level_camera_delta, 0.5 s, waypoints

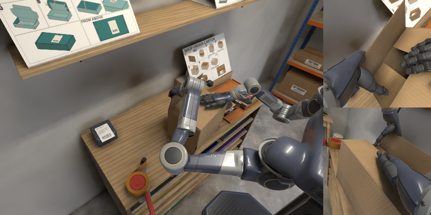R 267 735 708, -34 93 -15, -94 -32 14, 30, tips 56 104 74, 26 145 95, 5 153 102, -18 145 98, -40 122 85. L 100 675 722, -1 100 4, 36 4 -93, 91, tips 15 7 124, 21 -99 126, 4 -100 125, -12 -101 121, -27 -99 105. Base. Camera 932, 0 70 71, 100 0 0

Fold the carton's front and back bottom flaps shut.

R437505524519548497498i501496505m500500501r500500500l501501500 L498516499495500500501t500499501i500499499m500500500r500500500l500498499 B500500500
